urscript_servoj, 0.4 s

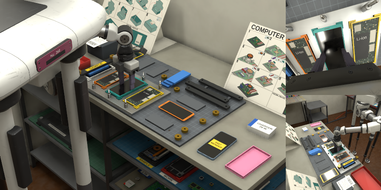R joints -61 99 101 120 87 76 -41, 659 15 896, 0 0 -100, -29 -96 0, 52. Torso joints 673. Base. Camera -774 -891 1929, 73 42 -54, 49 -87 -2
servoj([-1.0591, 1.7331, 1.7641, 2.0945, 1.5228, 1.3184, -0.7236])
rq_move(134)
set_torso([0.673])
set_base([0.000, 0.000, 0.0000])

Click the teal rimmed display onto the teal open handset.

servoj([-1.0522, 1.7181, 1.7864, 2.0851, 1.5390, 1.3071, -0.7220])
rq_move(135)
